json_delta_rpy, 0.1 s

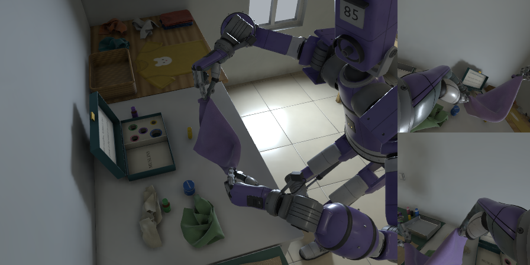R 572 -45 407, 22 53 -82, 95 6 30, 0, tips 15 40 125, 17 52 126, 6 45 63, -10 43 56. L 552 160 280, -1 -93 -36, -100 2 -4, 0, tips 14 -42 125, 23 -52 126, 3 -46 125, -13 -47 121. Base. Camera 745 625 971, -14 -68 -72, -97 26 -5

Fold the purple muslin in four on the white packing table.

{"right": {"position": {"x": 1.5, "y": 0.2, "z": 7.5}, "rotation": {"roll": -3.0, "pitch": -1.1, "yaw": -2.0}, "grip": 0.01}, "left": {"position": {"x": -0.4, "y": -5.8, "z": -8.8}, "rotation": {"roll": -1.8, "pitch": 0.6, "yaw": 0.2}}}
